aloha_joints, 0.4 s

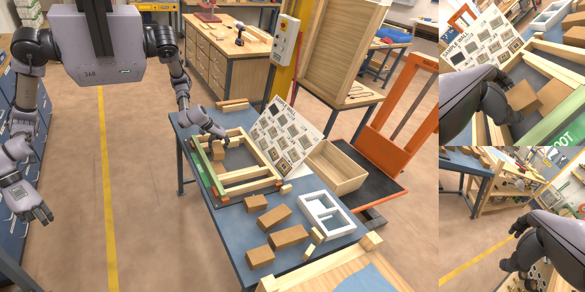R joints -11 24 127 35 -77 -14, 400 -290 160, 0 0 -100, 87 50 0, 59, tips 15 10 124, 24 84 125, 5 83 125, -11 40 66, -27 38 59. L joints -41 19 129 -23 -88 94, 198 428 114, 1 0 -100, -18 -98 0, 50, tips 15 -14 124, 23 -79 125, 5 -79 125, -12 -43 56, -28 -40 51. Torso joints 615. Base. Camera 1042 30 894, -70 33 -64, 37 92 8
[-0.715, 0.327, 2.248, -0.402, -1.529, 1.632, 0.52, 0.015, -0.014, 0.124, 0.023, -0.079, 0.125, 0.005, -0.079, 0.125, -0.012, -0.043, 0.056, -0.028, -0.040, 0.051, -0.196, 0.421, 2.214, 0.609, -1.336, -0.242, 0.61, 0.015, 0.010, 0.124, 0.024, 0.084, 0.125, 0.005, 0.083, 0.125, -0.011, 0.040, 0.066, -0.027, 0.038, 0.059, 0.615, 0.000, 0.000, 0.000]

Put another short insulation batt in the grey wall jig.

[-0.811, 0.337, 2.231, -0.395, -1.553, 1.843, 0.36, 0.017, -0.033, 0.121, 0.022, -0.070, 0.124, 0.005, -0.069, 0.123, -0.012, -0.043, 0.056, -0.028, -0.040, 0.051, -0.196, 0.420, 2.214, 0.606, -1.336, -0.243, 0.61, 0.015, 0.009, 0.124, 0.024, 0.083, 0.125, 0.005, 0.083, 0.125, -0.012, 0.040, 0.065, -0.027, 0.038, 0.059, 0.615, 0.000, 0.000, 0.000]
